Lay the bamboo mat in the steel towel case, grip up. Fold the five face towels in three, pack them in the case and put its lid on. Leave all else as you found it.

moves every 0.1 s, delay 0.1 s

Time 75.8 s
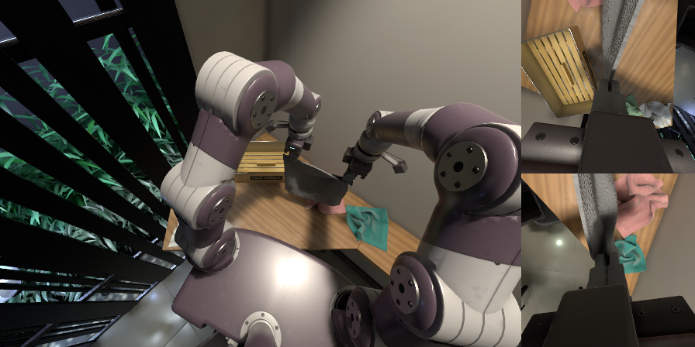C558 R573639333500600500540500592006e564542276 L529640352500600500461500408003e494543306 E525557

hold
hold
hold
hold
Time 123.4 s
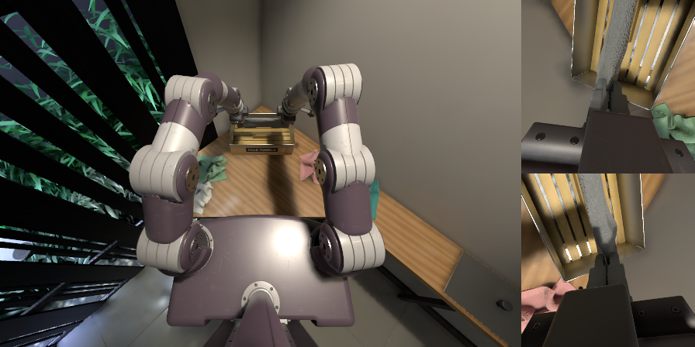C564 R527672405493591540499459591007e539571332 L478672404506591541503540409007e466575327 E500563

L500499499
hold
hold
hold
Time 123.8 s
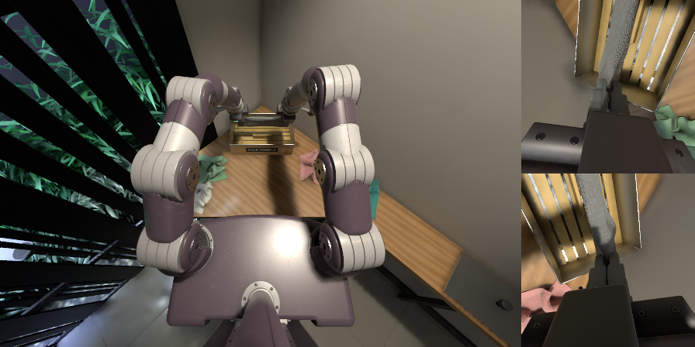C563 R527672406493591541500459591007e539571332 L478672405506591542503541409007e466575328 E500563

hold
R500499499
hold
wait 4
B505500500
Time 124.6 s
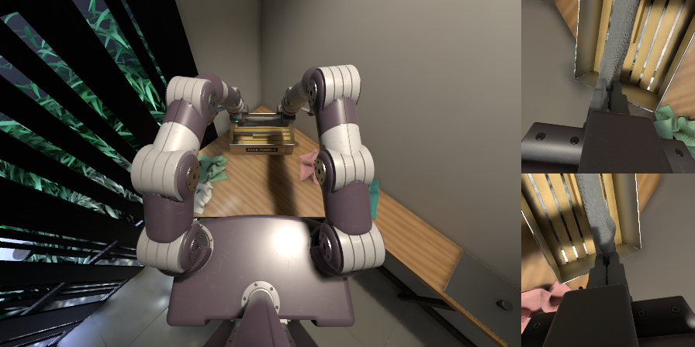C563 R527672406493591541499459591007e539571332 L478672405506591542503541409007e466575328 E500563

B516500500
B530500500
B538500500
B538500501
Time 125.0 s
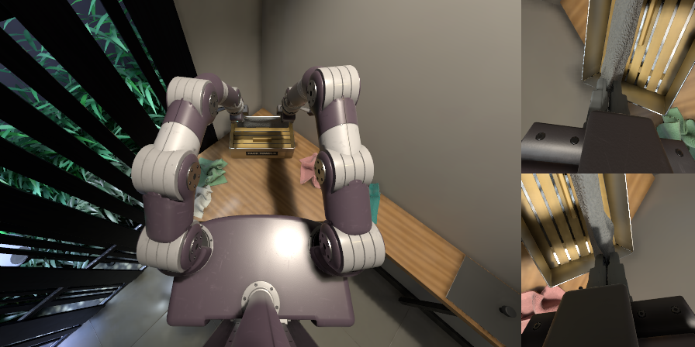C563 R527672407493591542499458591007e539572333 L478672406506591542503542409007e466576328 E500563

B529500501
B515500500
hold
hold
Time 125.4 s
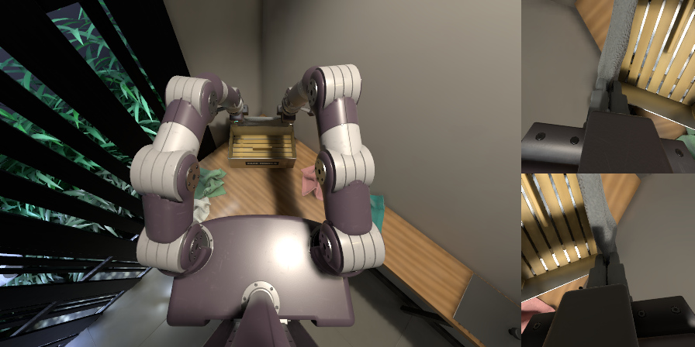C564 R527673404493591541500459591007e539571329 L478673403506591541503541409007e466575324 E500563

hold
hold
hold
hold
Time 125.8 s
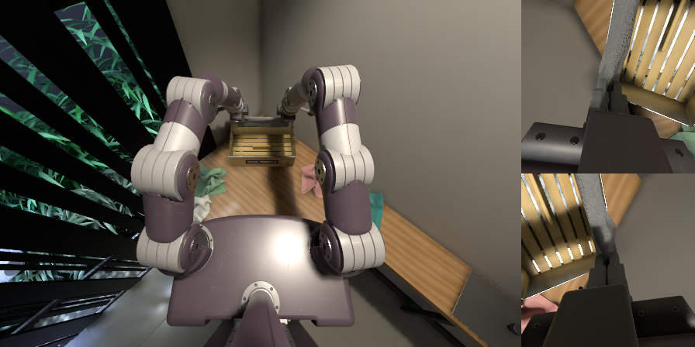C563 R527672406493591541499459591007e539571333 L478673405506591541503541409007e466575328 E500563

hold
hold
hold
hold
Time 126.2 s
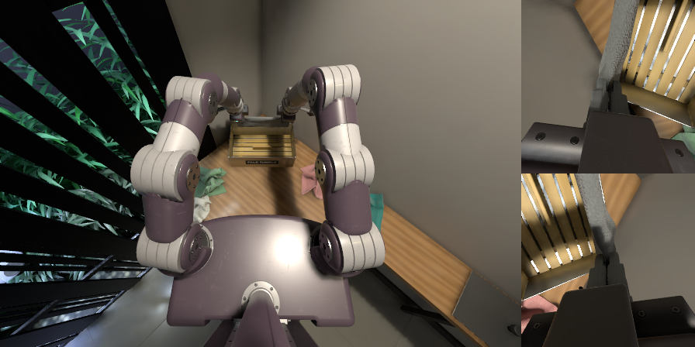C563 R527672406493591541499458591007e539571333 L478672405506591542503542409007e466575328 E500563

hold
hold
hold
hold
hold
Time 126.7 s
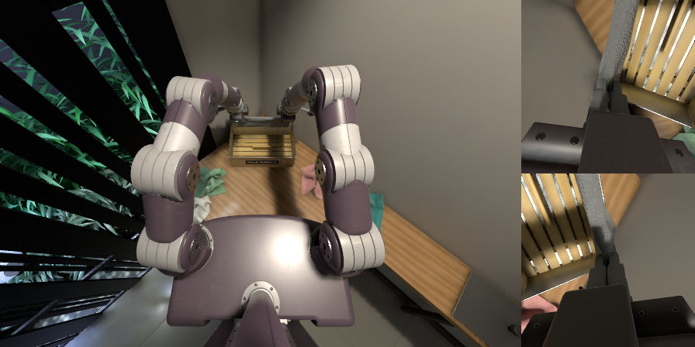C563 R527672406493591541499459591007e539571332 L478673405506591542503541409007e466575327 E500563

R500503498 L500503498
R500509497 L500508498
R501515497 L501515497
R501518497 L501519497
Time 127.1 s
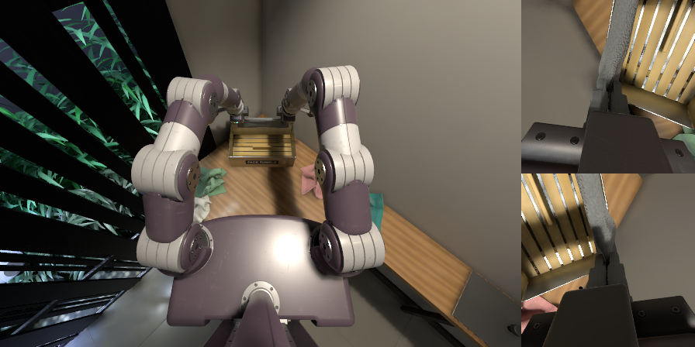C563 R527674405493591541499459591007e539572333 L478674405506591541503541409007e466576328 E500563

R501521498 L500521497
R500521499 L500521498
R500522500 L500521500
R500521502 L500521503
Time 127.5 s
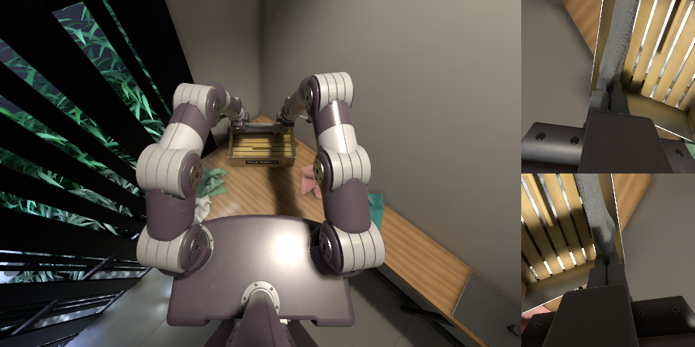C563 R527683405493591541499459591007e538578336 L478683404506591541503541409007e467582330 E500563

R500522503 L500521504
R500521504 L500521504
R500520503 L500520503
R500518501 L500518501
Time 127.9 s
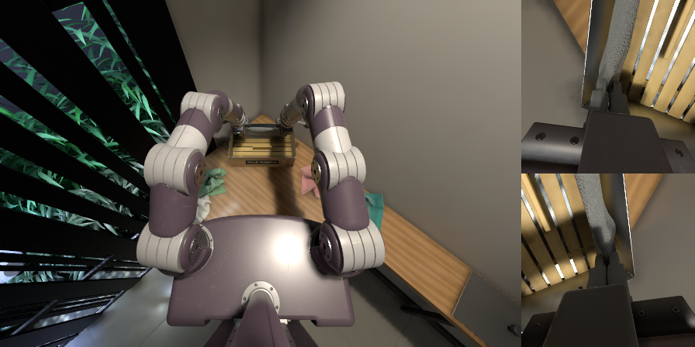C563 R527693407493591541499459591007e538586338 L478692406506591541503541409007e467590333 E500563

R500516498 L500516498
R500514495 L500514495
R500513493 L499513493
R500512492 L499513492
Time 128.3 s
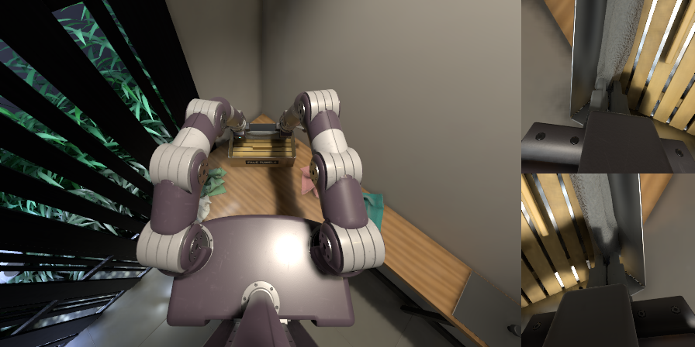C563 R527700406493591541500459591007e538592340 L478700406506591541503541409007e468596334 E500563

R500512492 L500513492
R500512492 L500512491
R500513491 L500512491
R500512490 L500511491
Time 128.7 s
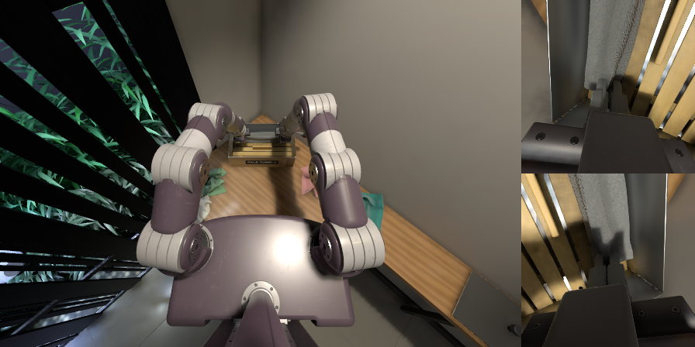C563 R527706404493591541500459591007e538596340 L478706403506591542503541409007e468599334 E500563

R500509491 L500509492
R499505494 L500506493
R499502496
R500500498501500500500
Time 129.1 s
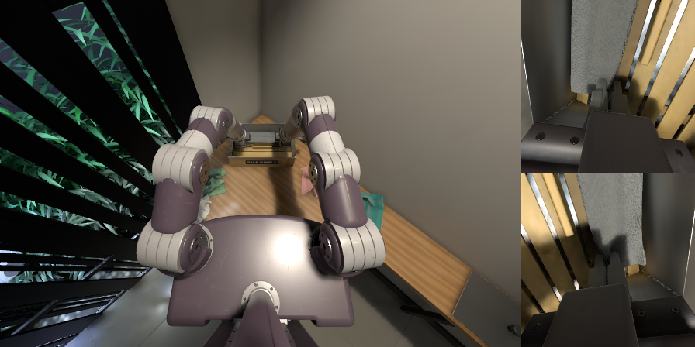C563 R527710401493591541500459591007e537598341 L478710400506591542503542409007e468601334 E500563

hold
hold
R500499499500500500520 L500500499500500500520
hold
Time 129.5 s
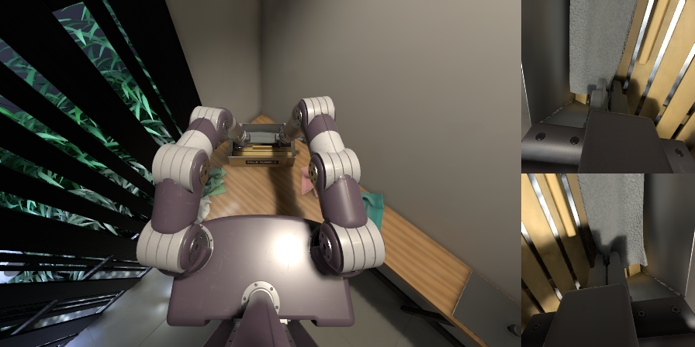C563 R527710400493590542500458591007e537598341 L478710400506591542503542409007e468601334 E500563

hold
hold
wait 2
R500497496 L500496496
R500494493 L500494493
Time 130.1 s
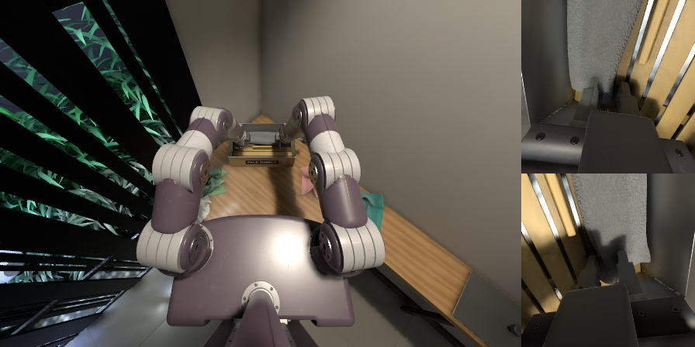C563 R527710400493591542499458591027e537598341 L478710400506591542503542409027e468602334 E500563

R499490489 L500489489500500499500
R499485487499500500500 L500485487
R499481486498500500500 L500481486498500500500
R499477487497500500500 L500478486496500500500
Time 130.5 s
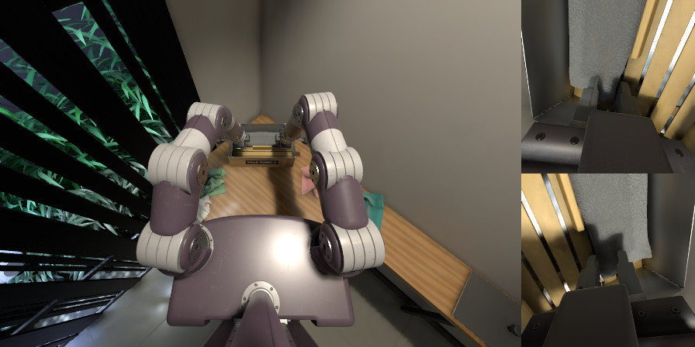C563 R527707397493591542500458591027e537593339 L478706396507590542503542409027e468596333 E500563

R500472487496500499500 L501472486495500501500
R500469486494500499504 L501469486495500501503
R500469482492500499500 L500468482493500501500
R499470477490500499507 L499470477490500502507
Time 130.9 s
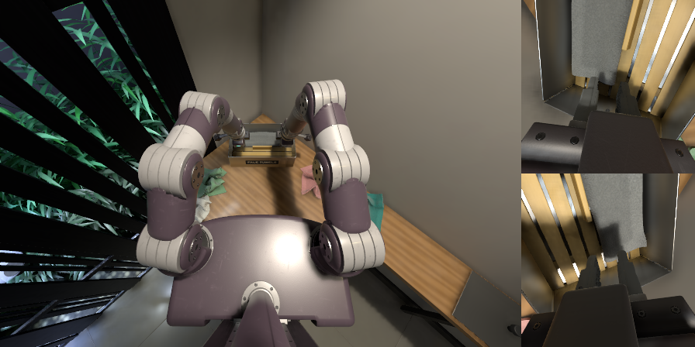C563 R527696391493593537499463593030e537581336 L478696391506593537503537407030e468585329 E500563

R500471470488500498500 L499471470488500502500
R501473464487500498503 L498473465487500503503
R501478466488500498500 L498478466488500502500
R501484473491500499500 L499484473491500502500
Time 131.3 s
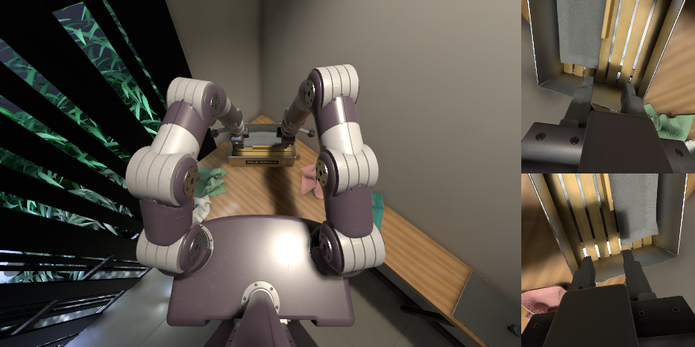C563 R528684380496597522499478598040e537569330 L478684379504597522502522403040e468572324 E500563

R501492485495500499500 L499492484494500501500
hold
R500500499499500500500
hold
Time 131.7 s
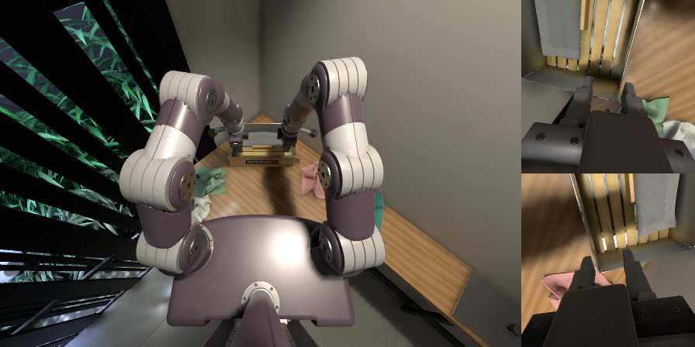C563 R528680373497599514498486599040e537564328 L478680372503599514502514401040e468568322 E500563

hold
hold
hold
B496500500
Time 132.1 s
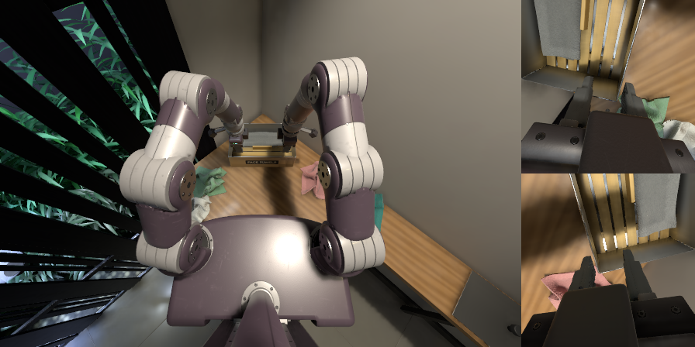C563 R528680373497599514498486599040e538564327 L478680372503599514502513401040e468568322 E500563

B485500499
B473500499
B469500499
B477500499
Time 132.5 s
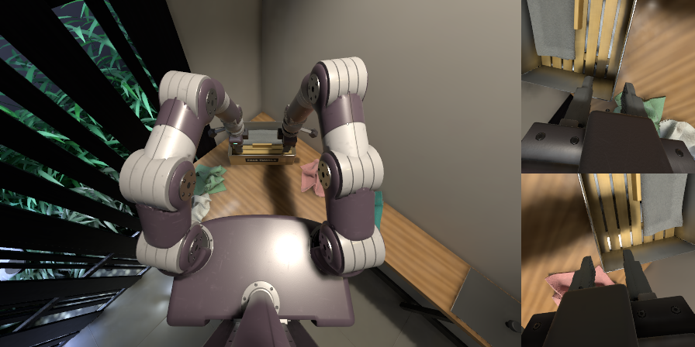C564 R528681371497599513498487599040e538564324 L478681371503599513502513401040e468568318 E500563

hold
hold
hold
hold
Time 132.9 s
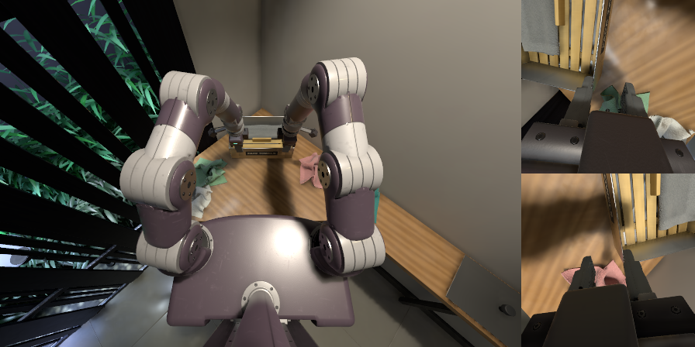C563 R528679374497599514498486599040e537565330 L478679374503599514502514401040e468568324 E500563

hold
hold
hold
hold
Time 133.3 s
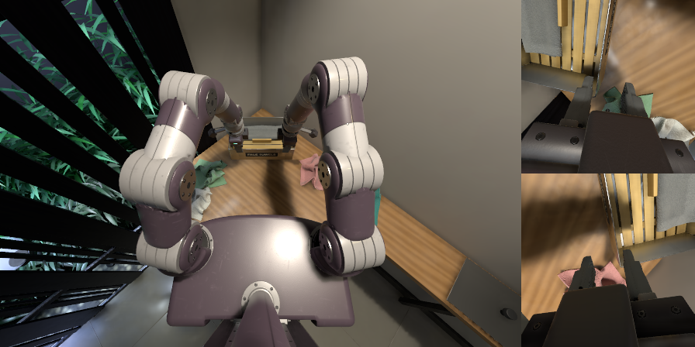C563 R528680373497599514498486599040e538564327 L478680372503599514502514401040e468568321 E500563

hold
hold
R508499494499500500500 L508499494499500500500
R516500488498500500503 L518500489498501500503
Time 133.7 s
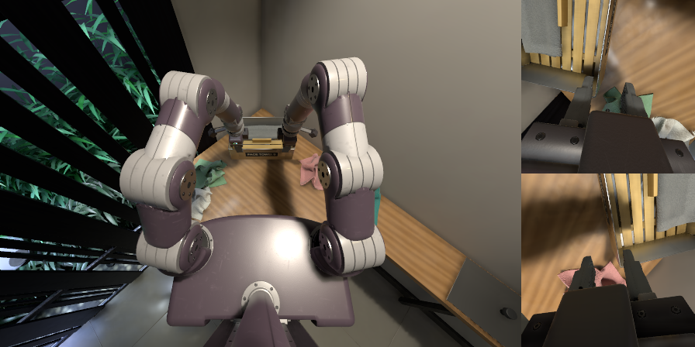C564 R528680373497599513498487599040e538565327 L478680372503599513502513401040e468568321 E500563

R527502484497500499500 L530502485498501501500
R534504481497500499503 L538503483497501501503
R537505479496500499500 L542505482496502501500
R536505479496500499500 L542506482495502501500
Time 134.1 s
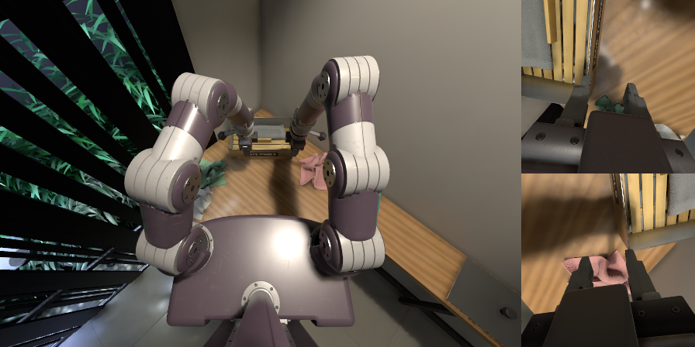C563 R538681368498599510498490599046e543563327 L489681368502599510501510401046e475569320 E500563

R535506479496500499500 L541506481496502500500
R535507479496500498504 L540507481496502500504
R534508479495500498500 L540508482496502500500
R533508480496500499500 L540508483496501500500
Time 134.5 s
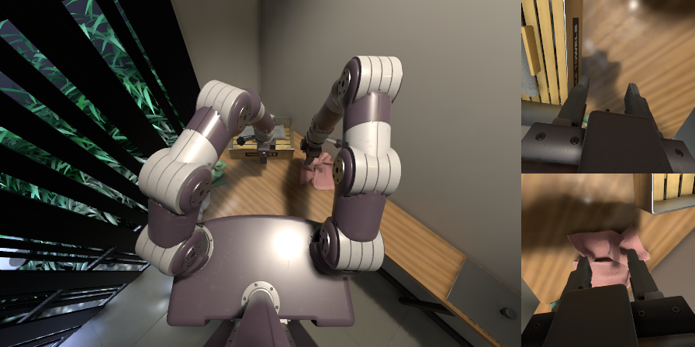C563 R553684360499600504498496600050e553563327 L506684361500600504498504400050e486572319 E500563

R532509481497499499500 L540509483497501500500
R532510481 L540510483499502500500
R531512481500499499500 L539511484500502499500
R530513481 L539513485
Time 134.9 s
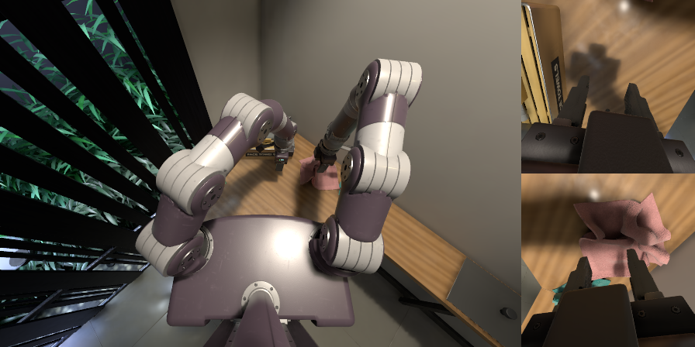C563 R567688352499600500497500600050e562565327 L523688354499600500496500400050e496578316 E500563

R530514482500499499500 L539515485500501499500
R530515483 L539515486500502499500
R529516483500499499500 L539516487500502499500
R527517483 L537517487500502499500
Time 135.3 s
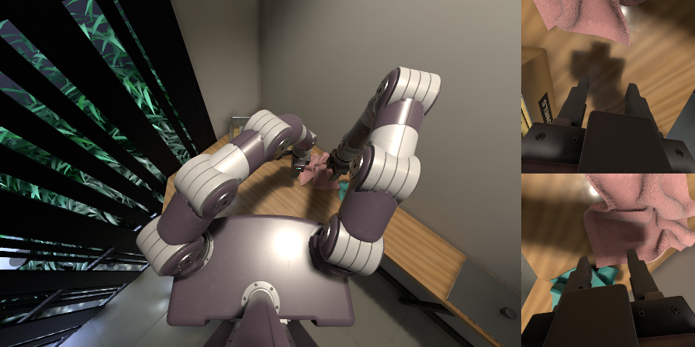C563 R580694345500600500496500600050e573570327 L540694349499600500494500400050e506587314 E500563

R522514486500499499500 L530515489
R515510489 L522511492
R507504494 L511505496
hold
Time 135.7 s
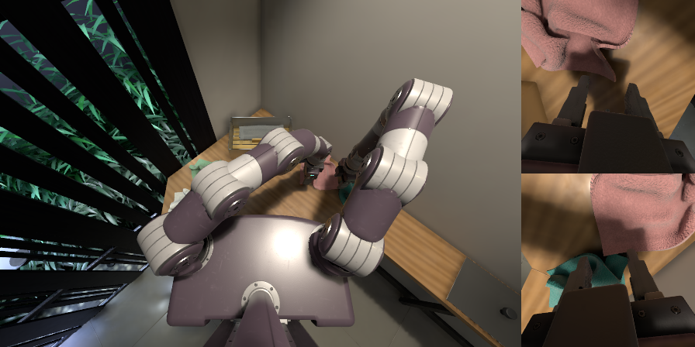C563 R589701340500600500495500600050e582575326 L553701345499600500492500400050e513597311 E500563

hold
hold
hold
hold
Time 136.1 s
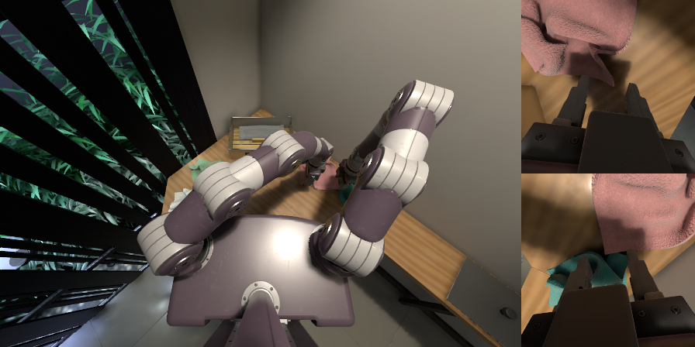C563 R590701339500600500495500600050e583575326 L554701345500600500492500400050e514598311 E500563

R497504499 L499504499
R494510499500501500500 L499509499
R492516498 L499515500
R491518498500502500500 L500518500
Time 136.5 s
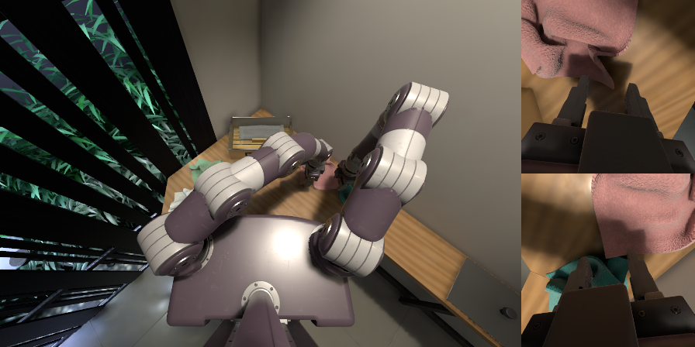C563 R589704340500600500496500600050e582577327 L554704345500600500492500400050e514600311 E500563

R492518499501502500500 L499519500501499500500
R495516498 L499516499
R497514498500501500500 L499514499500499500500
R499512499 L499512499
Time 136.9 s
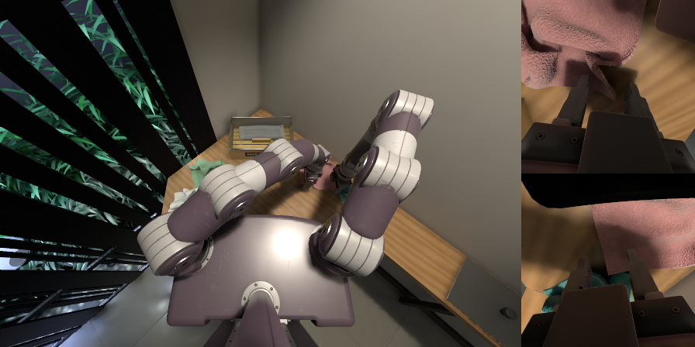C563 R586712339500600500498500600050e582584330 L554712345500600500493500400050e515607311 E500563

R499511499 L499511499
R499509500 L499509499
R499507499 L499507499
R499503499 L499503499
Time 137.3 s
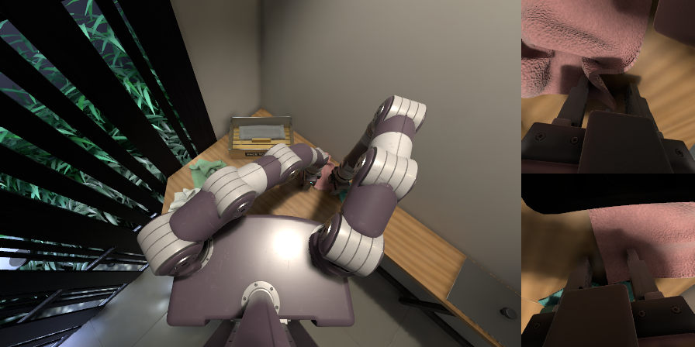C563 R586717339500600500498500600050e582589331 L554717345500600500493500400050e515612311 E500563

Re504503505 L499501499
R499502499
hold
hold
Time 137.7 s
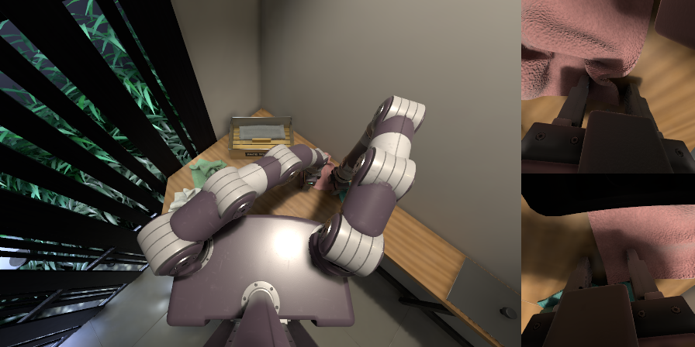C563 R586717339500600500498500600049e583590332 L554717345500600500493500400050e515613312 E500563

R499501499500500500484 L499500499500500500483
hold
hold
hold
R499501497
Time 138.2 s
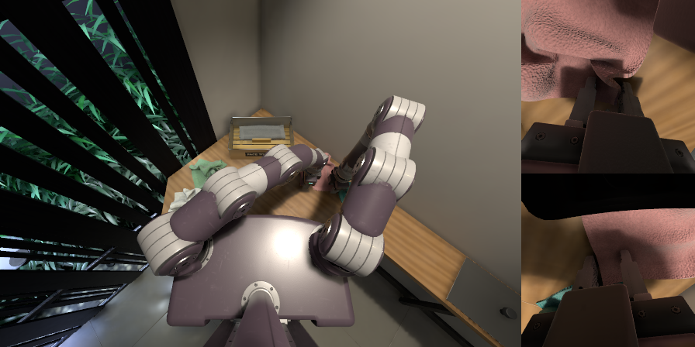C563 R586717340500600501498499600034e583590332 L554717345500600500493500400033e515613311 E500563

hold
R499501498499500500497
R499501498499500500509
hold
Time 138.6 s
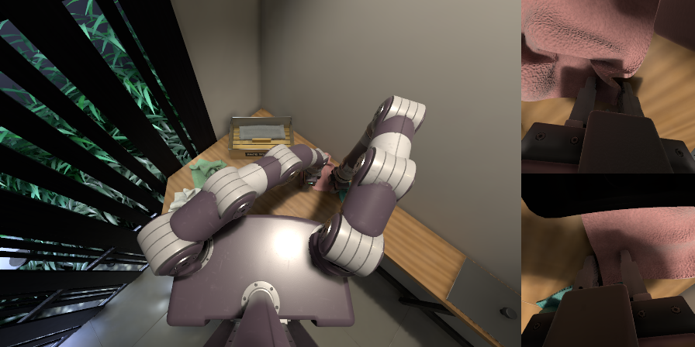C563 R586717340500600501498499600031e583590332 L554717345500600500493500400033e515613311 E500563

hold
hold
R499501498499500500490 L499500499500500500490
R499501498499500500490 L499500499500500500490
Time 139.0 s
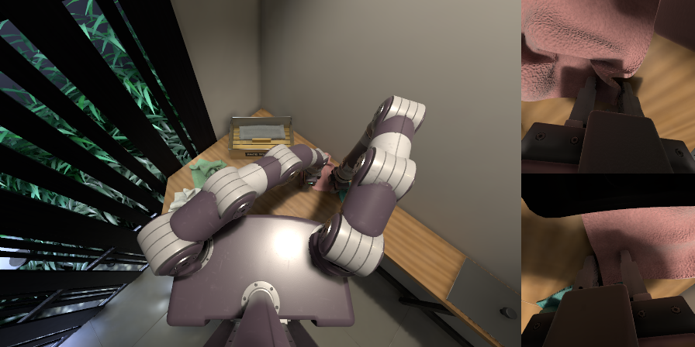C563 R586717339500600501498499600029e583590332 L554717345500600500493500400031e515613311 E500563

R499501497499500500490 L498499498500500500490
R499501497499500500490 L498499498499500500490
L499500499499500500503
hold
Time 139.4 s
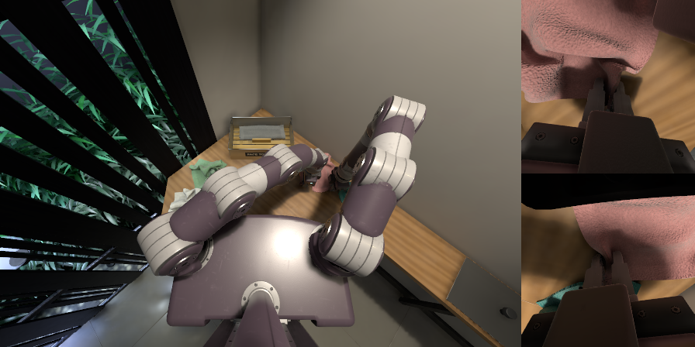C563 R586717339500600501498499600014e583590332 L554717345500600500493500400014e515612311 E500563

R498501498
R498501498500500500493 L499500499500500500492
R499501498500500500493 L499499499500500500492
L499499499500500500492
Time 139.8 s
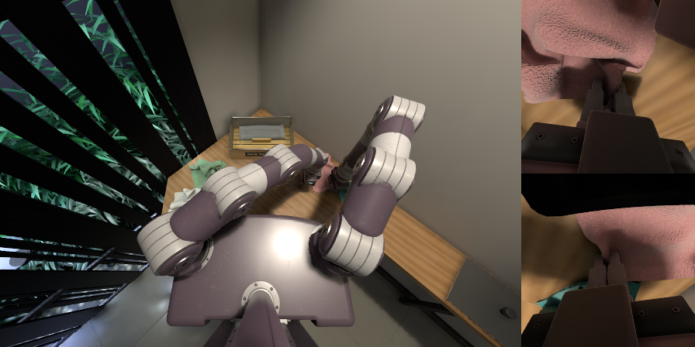C563 R586717340501600501498499600007e583590332 L554717345500600500493500400008e515613312 E500563

L499500499500500500495
hold
hold
hold
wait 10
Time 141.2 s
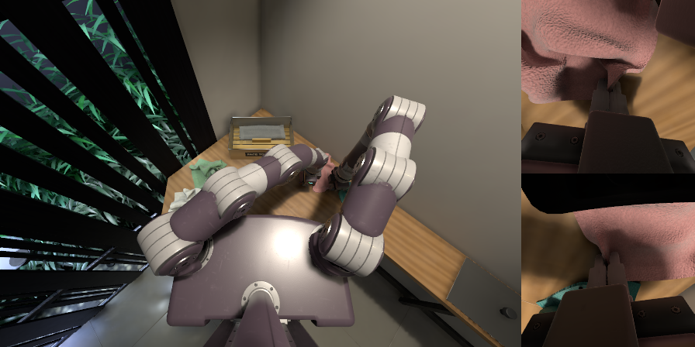C563 R586717339500600501498499600007e583590332 L554717345500600500493500400005e515613312 E500563

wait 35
R499495498 L499494499
R500489497 L498488498
R500481498 L496480498
R500474498499501500500 L493474497500499499500
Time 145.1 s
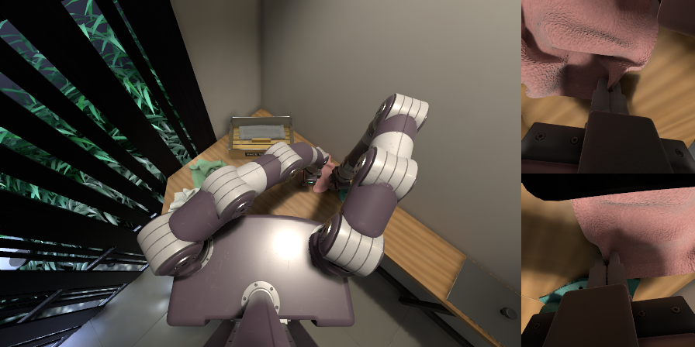C563 R586714339500600500498500600006e582588331 L554714344500600500493500400005e515610311 E500563

R499471499 L491471497
R499470499500501500500 L490470497500499500500
R497469499 L489469496500499501500
R496468499 L487468495500499501500
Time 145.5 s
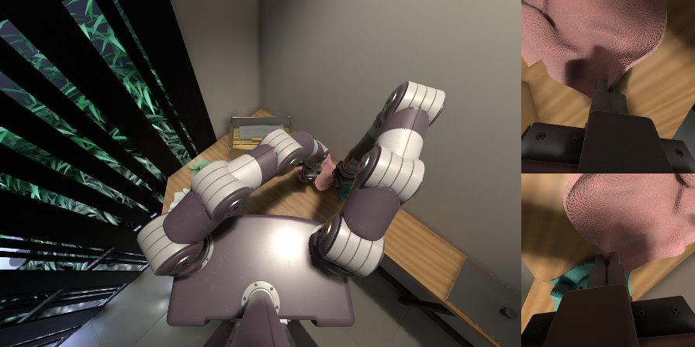C563 R587702339500600500500500600006e581577328 L550702344501600500495501400005e513597311 E500563

R492466498 L483466495
R489465498 L479465494499499500500
R486465497 L477464494499498500500
R484465497 L475465493
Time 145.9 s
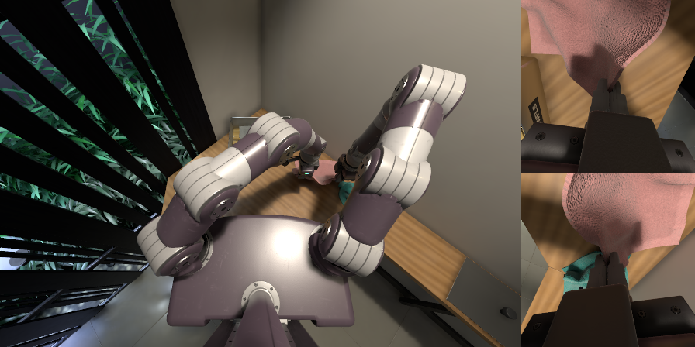C563 R583688338500600501500499600006e576565322 L543688342501600500496500400005e508583309 E500563

R482466496 L474465493500499501500
R481467496 L473467492500499501500
R481469496 L473469493
R480471496 L472471492499499501500
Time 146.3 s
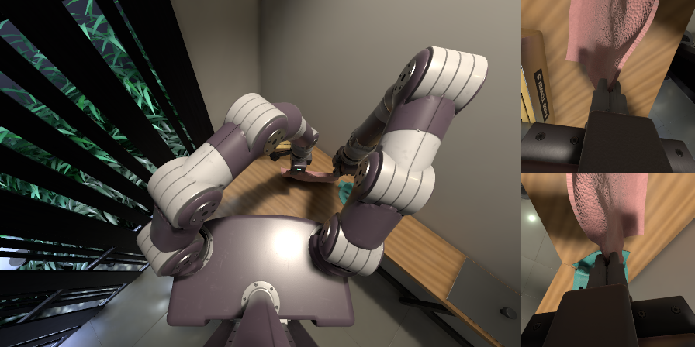C563 R576674337500600501500499600006e569553315 L533675339501600501498501400005e500568305 E500563

R477473495 L471471492
R474472495 L469471492500498501500
R472472495 L468472491
R470473494500499501500 L466474490
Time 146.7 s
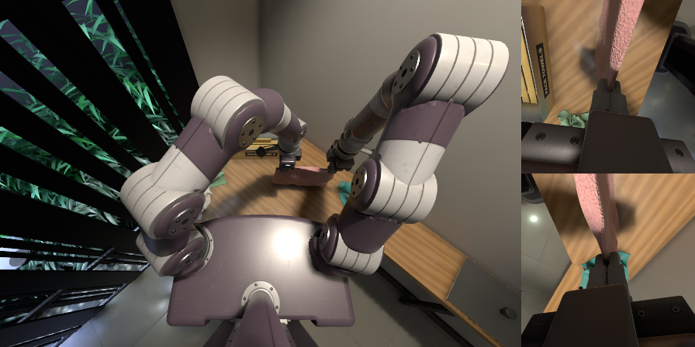C563 R567663335501600501500499600006e561544306 L521663336501600501500501400005e490556300 E500563

R468476493 L465476490499499501500
R468478493 L465478490
R468481492 L465481490500499501500
R468485491 L465485490500499501500
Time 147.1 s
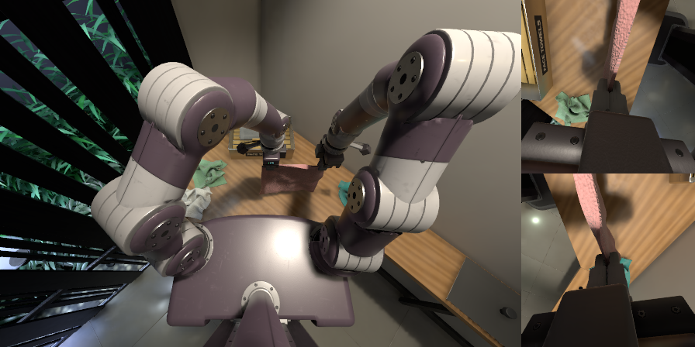C563 R555653332500600501499499600006e553537296 L508653332501600500501500400005e480547293 E500563

R469489491 L466489490
R470492491 L466492489
R470494490499499500500 L467494489
R469495489 L467495488
